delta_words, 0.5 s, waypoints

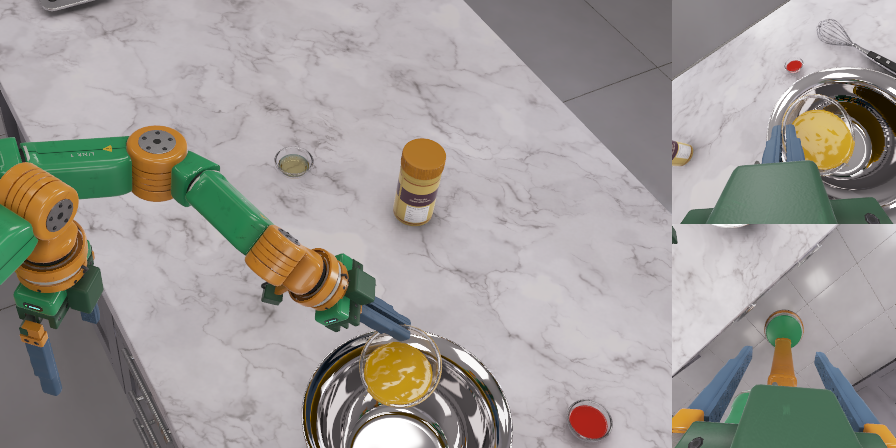R -206 879 555, 0 100 0, -27 0 -96, 80. L 159 1041 705, 71 70 8, -6 17 -98, 4. Camera 1227, 6 77 64, 100 -7 0

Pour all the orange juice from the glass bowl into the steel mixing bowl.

R right 0 tipaway 0 L left 3 up 8 near 4 tipaway 12 tipright 6 close 4
